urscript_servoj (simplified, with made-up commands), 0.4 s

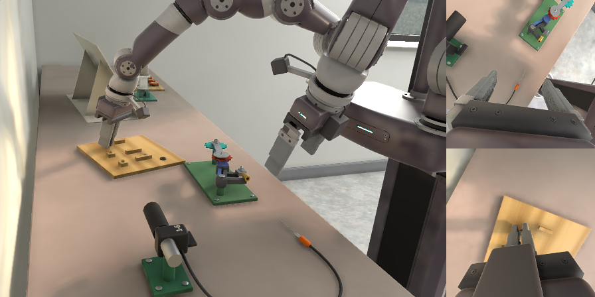R joints 17 60 18 56 -13 30 34, 609 -380 30, 23 -18 -96, -65 -76 -1, 9. L joints 8 -1 37 116 48 36 68, 351 132 171, 8 -42 -90, -90 -43 13, 94. Torso joints 750. Base. Camera 718 709 419, -36 -87 -34, -93 35 7
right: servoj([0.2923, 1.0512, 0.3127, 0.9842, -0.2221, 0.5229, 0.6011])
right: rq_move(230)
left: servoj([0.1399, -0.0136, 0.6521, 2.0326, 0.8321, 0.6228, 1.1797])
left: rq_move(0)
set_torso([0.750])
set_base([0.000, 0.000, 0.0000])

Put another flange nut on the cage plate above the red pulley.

right: servoj([0.2735, 0.7393, 0.4109, 1.2723, -0.1199, 0.4291, 0.4661])
right: rq_move(254)
left: servoj([0.1399, -0.0145, 0.6523, 2.0334, 0.8324, 0.6227, 1.1793])
set_base([0.000, 0.000, 0.0001])
